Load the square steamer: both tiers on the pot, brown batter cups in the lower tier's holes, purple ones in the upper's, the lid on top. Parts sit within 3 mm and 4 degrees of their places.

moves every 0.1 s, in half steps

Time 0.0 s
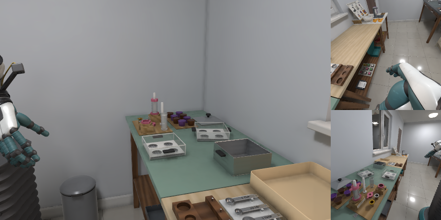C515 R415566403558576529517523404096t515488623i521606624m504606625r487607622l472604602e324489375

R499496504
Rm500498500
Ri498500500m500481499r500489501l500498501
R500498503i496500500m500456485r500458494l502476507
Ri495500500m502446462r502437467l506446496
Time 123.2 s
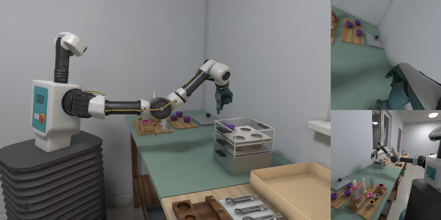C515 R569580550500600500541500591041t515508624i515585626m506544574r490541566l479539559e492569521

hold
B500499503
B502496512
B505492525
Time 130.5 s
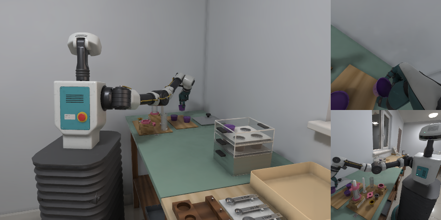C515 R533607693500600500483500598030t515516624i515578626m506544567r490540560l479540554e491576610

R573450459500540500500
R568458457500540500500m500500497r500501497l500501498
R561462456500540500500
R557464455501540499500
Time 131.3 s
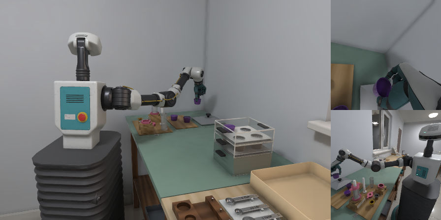C515 R559593677499600500538500593030t515516624i515578626m506545563r490542556l478542551e500577603

R540464447500540500500
R537466444500538500500
R537466438500538500500
R534464436500540500500
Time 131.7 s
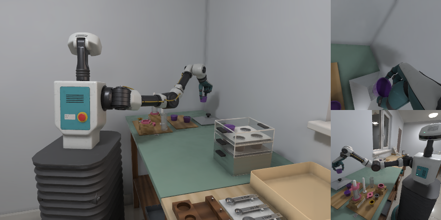C515 R568586666499600500561500579030t515516624i515578626m506545563r490542556l478542551e504578598

R532462431500540500500
R529462426499540499500
R528460419499538499500
R526458412500538500500
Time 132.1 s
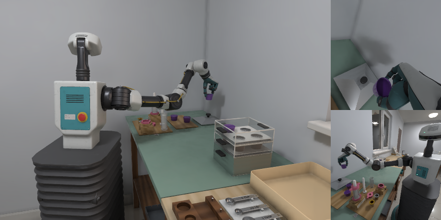C515 R574580651500600500581500559030t515516624i515578626m506545563r490542556l478542551e508579593

R522460413500534500500
R515462418500528500500
R507472440499518501500
R502484469
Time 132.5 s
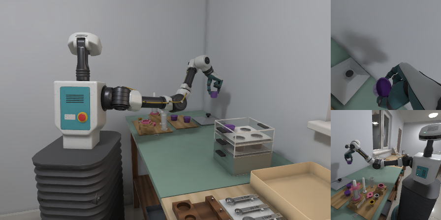C515 R578573636500600501591500542030t515516624i515578626m506545563r490542556l478542551e514579585

R497494492500502500500
hold
hold
hold
hold
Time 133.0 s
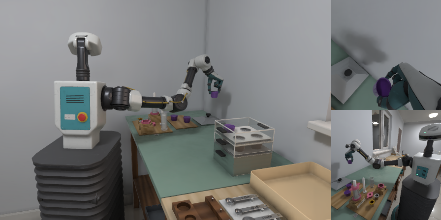C515 R578573635500600501591500541030t515516624i515578626m506545563r490542556l478542551e514579584

B499501496
B498504486
B497509471
B495513456
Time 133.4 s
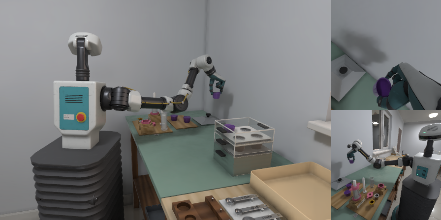C515 R581573627500600500593500537030t515516624i515578626m506545563r490542556l478542551e515579579

B493517444
B492519437
B492520432
B492521430
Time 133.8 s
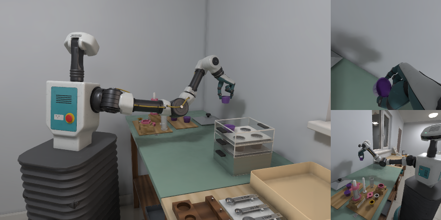C515 R587572587500600501598500518030t515516624i515578626m506545563r490542556l478542551e513579553

B493520434
B494518439
R497496500 B495514450
B495511463
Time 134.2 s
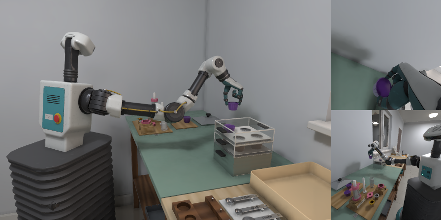C515 R586572550500600501600500500030t515516624i515578626m506545563r490542556l478542551e507579530

B497506478
hold
hold
hold
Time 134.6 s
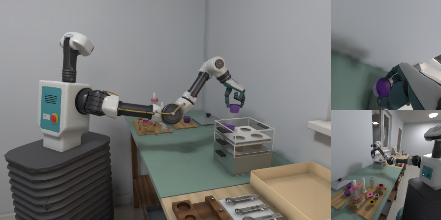C515 R585573542500600501600500496030t515516624i515578626m506545563r490542556l478542551e505579526

hold
hold
hold
hold
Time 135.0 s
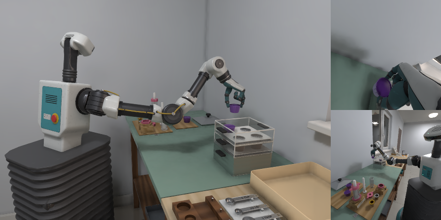C515 R585573542500600501600500496030t515516624i515578626m506545563r490542556l478542551e505579525

hold
R501494476500510500500
R507490452500520500500
R510488438500530500500
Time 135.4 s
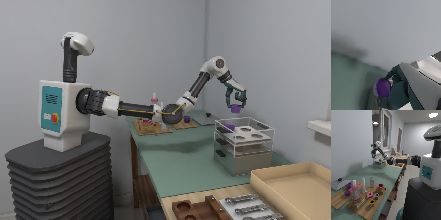C515 R586572538500600501599500490030t515516624i515578626m506545563r490542556l478542551e505578524

R511490439500534500500
R510490440500536500500
R511490442499536499500
R511492442499534499500
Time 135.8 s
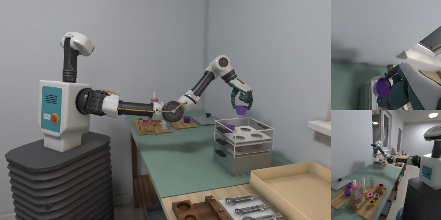C515 R589571526500600501594500466030t515516624i515578626m506545563r490542556l478542551e506575523

R509498445500530500500
R506504456500524500500
R504510470500516500500
R500506486
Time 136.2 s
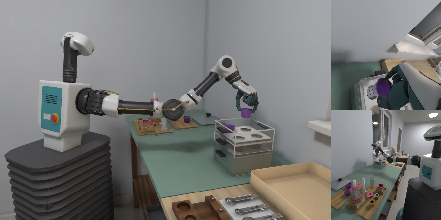C515 R591572517500600501587501450030t515516624i515578626m506545563r490542556l478542551e506572523

R496500496499502499500
R494496500
hold
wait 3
R497496500
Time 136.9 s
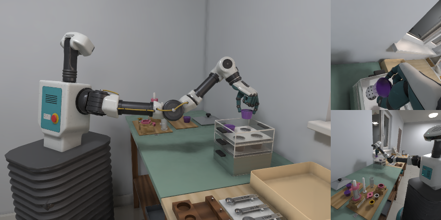C515 R591573517500600500586500450030t515516624i515578626m506545563r490542556l478542551e506573522

hold
hold
hold
R496512502
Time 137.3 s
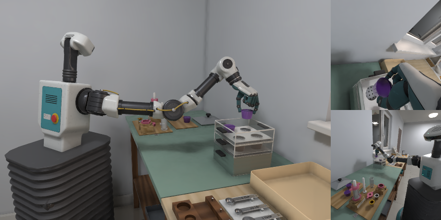C515 R592573517500600500586500450030t515516624i515578626m506545563r490542556l478542551e506573522

R496528502501500501500
R496536499
R496536496
R494534497
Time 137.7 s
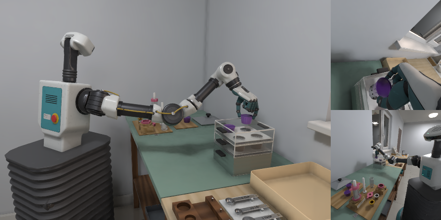C515 R592580517500600501586501450030t515516624i515578626m506545563r490542556l478542551e505578517

R496534499
R496530499
R496524499
R496518499
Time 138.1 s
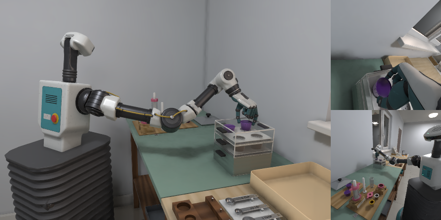C515 R592587517500600501586501450030t515516624i515578626m506545563r490542556l478542551e504582511

R496514499
R496508499
R496504499
hold
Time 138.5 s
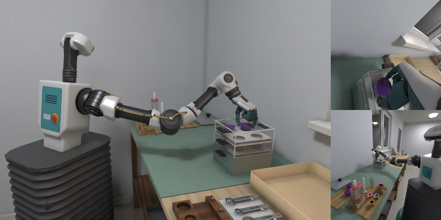C515 R592589517500600501586501450030t515516624i515577626m506545563r490542556l478542551e504583509

hold
Rt500507499i500493499
Rt500502500i500498500
Rt500499500i500501500
Rt500497500i500503500
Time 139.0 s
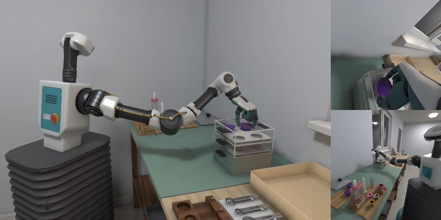C515 R592590517500600501586501450032t515515624i515579626m506545563r490542556l478542551e504583509

Rt500495500i500505500
Rt500492500i500507500m500499505r500500503l501498502
Rt500495500m500498507r500499504l500499503
Ri500502500m500498507r500500505l500499504
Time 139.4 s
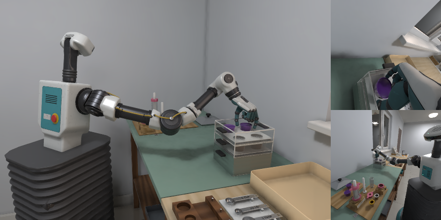C515 R592590517499600501586501450041t515508624i515585626m506543569r490542559l478541553e504583508

R496492499m500500506r500499504l500499503
R496468499r500500503l501498504
R494444503500498500500m500501503
R486426520500494500500r500500502l501499503
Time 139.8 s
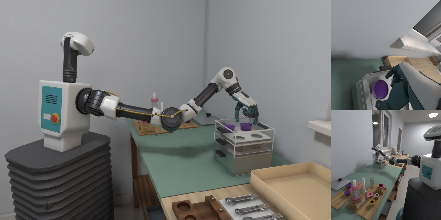C515 R591583517499600501587501450042t515508624i515585626m506544574r490542563l479539558e505581513

R478428543499490499500
R469454570499484499500r500500502
R463486591500480500500r500499501
R459510601500478500500r500499501
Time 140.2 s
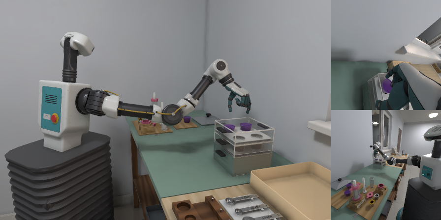C515 R586576533500600501592500461042t515508624i515585626m506544574r490541565l479538559e505579524

R457518603500476500500r500499501
R457520603500474500500
R457518603500474500500
R459518601500472500500
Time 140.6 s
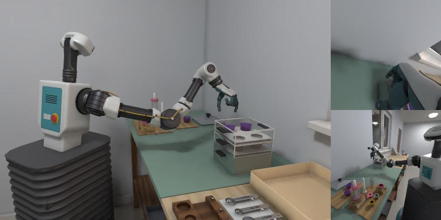C515 R578581554500600500598500478042t515508624i515585626m506544574r490540566l479538559e502587532

R459518601501472501500
R460518603501470501500
R459518604500468500500
R459518604501468499500
